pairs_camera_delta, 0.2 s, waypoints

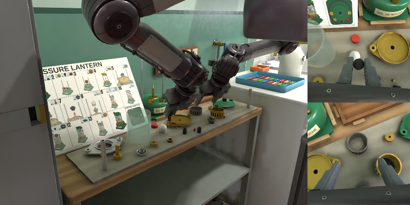R 220 -5 1047, -21 59 78, 93 -12 34, 72. L 60 35 903, -31 60 74, 85 -17 50, 20. Base. Camera 433, 0 -94 -33

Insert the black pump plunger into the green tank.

R: position x=+52 y=+5 z=+10 rotation rx=-0.1 ry=-2.3 rz=-0.9 | L: position x=-1 y=-32 z=+53 rotation rx=-0.1 ry=+0.5 rz=+0.1 grip=-5 | base forward=+0 left=+0 turn_left=+0.0
